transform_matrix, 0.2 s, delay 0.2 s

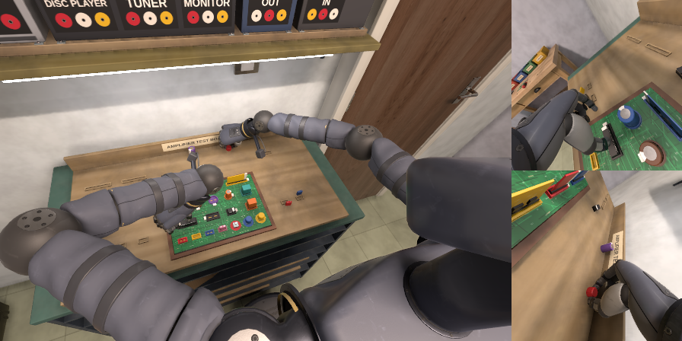R 715 52 33, 42 -7 -90, 17 99 0, 5, tips 15 32 124, 16 59 126, 6 44 68, -10 40 60, -21 39 55. L 437 296 63, 1 0 -100, 1 -100 0, 37, tips 15 -11 124, 16 -83 125, 7 -44 71, -10 -40 62, -21 -39 56. Camera 78 252 739, 55 -29 -78, -34 -93 11
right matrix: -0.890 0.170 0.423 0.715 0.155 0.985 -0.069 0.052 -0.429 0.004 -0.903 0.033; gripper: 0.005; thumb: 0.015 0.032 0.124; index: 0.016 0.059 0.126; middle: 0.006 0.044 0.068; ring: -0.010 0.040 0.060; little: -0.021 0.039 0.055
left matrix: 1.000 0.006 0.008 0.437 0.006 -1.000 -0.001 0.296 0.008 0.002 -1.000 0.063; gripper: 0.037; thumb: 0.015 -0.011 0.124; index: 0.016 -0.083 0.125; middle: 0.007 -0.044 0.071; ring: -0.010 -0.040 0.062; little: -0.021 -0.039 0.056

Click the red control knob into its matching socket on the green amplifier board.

right matrix: -0.891 0.170 0.422 0.715 0.154 0.986 -0.070 0.052 -0.428 0.002 -0.904 0.032; gripper: 0.000; thumb: 0.016 0.044 0.121; index: 0.018 0.048 0.122; middle: 0.006 0.044 0.064; ring: -0.010 0.040 0.058; little: -0.021 0.040 0.052
left matrix: 1.000 0.004 0.002 0.438 0.004 -1.000 -0.003 0.301 0.002 0.003 -1.000 0.045; gripper: 0.038; middle: 0.007 -0.044 0.073; ring: -0.010 -0.040 0.065; little: -0.021 -0.039 0.060
